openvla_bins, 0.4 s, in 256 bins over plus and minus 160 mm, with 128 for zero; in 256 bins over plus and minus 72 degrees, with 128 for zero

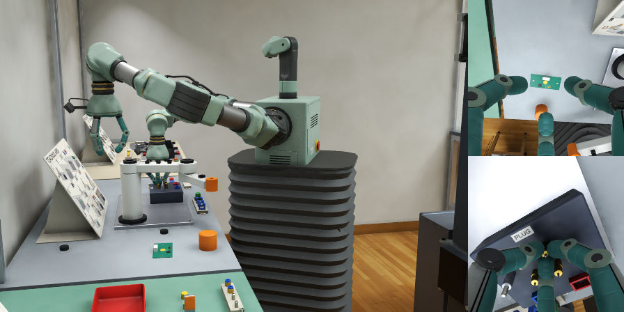R -301 100 1978, 0 98 18, 76 -11 64, 5, tips 0 -11 146, 9 5 146, -8 5 146. L -351 -20 1365, 1 98 18, -70 -13 70, 45, tips 0 30 147, 26 -15 146, -26 -15 146. Base. Camera 522, -1 -98 -18

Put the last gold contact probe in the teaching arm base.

129 128 128 128 128 128 20 128 117 132 141 135 134 116 136 134 128 128 128 128 128 128 81 128 128 128 128 128 128 128 128 128 128 128 128
